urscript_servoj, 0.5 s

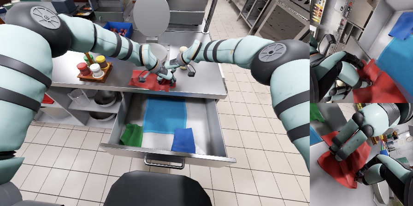R joints 106 24 -126 48 -5 38 73, 671 -11 878, 31 3 -95, 7 100 5, 0, tips 12 31 105, 16 42 105, 5 34 103. L joints 114 32 -125 74 -14 27 85, 591 3 881, 26 1 -97, 3 100 2, 41, tips 13 -13 105, 17 -67 106, 4 -66 106. Torso joints 215. Base. Head 6 46. Camera 157 8 1326, 57 7 -82, 10 -100 -2
servoj([1.8518, 0.4181, -2.2031, 0.8374, -0.0936, 0.6655, 1.2716]) # right
rq_move(255) # right
set_thumb([0.012, 0.031, 0.105]) # right
set_index([0.016, 0.042, 0.105]) # right
set_middle([0.005, 0.034, 0.103]) # right
servoj([1.9847, 0.5529, -2.1864, 1.2985, -0.2499, 0.4636, 1.4789]) # left
rq_move(126) # left
set_thumb([0.013, -0.013, 0.105]) # left
set_index([0.017, -0.067, 0.106]) # left
set_middle([0.004, -0.066, 0.106]) # left
set_torso([0.215])
set_base([0.000, 0.000, 0.0000])
set_head([0.0982, 0.7994])

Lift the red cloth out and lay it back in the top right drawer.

servoj([1.8528, 0.4184, -2.2032, 0.8390, -0.0935, 0.6649, 1.2722]) # right
set_thumb([0.015, 0.053, 0.096]) # right
set_index([0.016, 0.028, 0.100]) # right
set_middle([0.005, 0.032, 0.102]) # right
servoj([1.9873, 0.5364, -2.1864, 1.2870, -0.2468, 0.4630, 1.4877]) # left
rq_move(115) # left
set_thumb([0.012, -0.011, 0.104]) # left
set_index([0.017, -0.068, 0.105]) # left
set_middle([0.003, -0.068, 0.105]) # left
set_head([0.1002, 0.7989])
